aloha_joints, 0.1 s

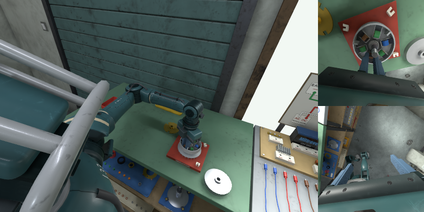R joints -15 133 38 94 -46 101 -151, 384 -317 322, 0 0 -100, 0 -100 0, 110. L joints 89 61 -82 108 92 -97 68, 435 286 75, 0 0 -100, 36 -93 0, 14. Torso joints 334. Base. Camera 202 -155 633, 17 80 -58, 98 -18 4
[1.549, 1.065, -1.435, 1.885, 1.598, -1.686, 1.187, 0.13, -0.255, 2.328, 0.665, 1.642, -0.807, 1.759, -2.636, 1.00, 0.334, 0.000, 0.000, 0.000]

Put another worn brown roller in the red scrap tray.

[1.548, 1.065, -1.435, 1.889, 1.597, -1.685, 1.190, 0.00, -0.255, 2.328, 0.665, 1.641, -0.807, 1.760, -2.636, 1.00, 0.334, 0.000, 0.000, 0.000]
